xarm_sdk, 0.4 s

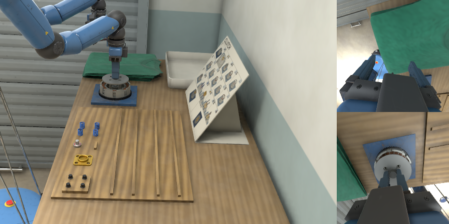R 537 38 101, 0 0 -100, -36 -93 0, 23. L 553 352 137, 0 0 -100, 72 -70 0, 94. Base. Camera 43 -1519 777, 38 80 -46, 91 -40 7
right.set_servo_cartesian([537.0, 37.7, 101.1, -179.9, 0.1, -20.8])
right.set_gripper_position(206)
left.set_servo_cartesian([553.4, 351.9, 136.9, -179.8, 0.0, 45.9])
left.set_gripper_position(850)
base.move(0.0, 0.0, 0.0)

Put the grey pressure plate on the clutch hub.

right.set_servo_cartesian([536.9, 37.6, 92.7, -179.8, 0.1, -20.8])
right.set_gripper_position(0)
left.set_servo_cartesian([553.3, 352.0, 136.9, -179.8, 0.0, 45.9])
base.move(0.0, -0.1, 0.0)
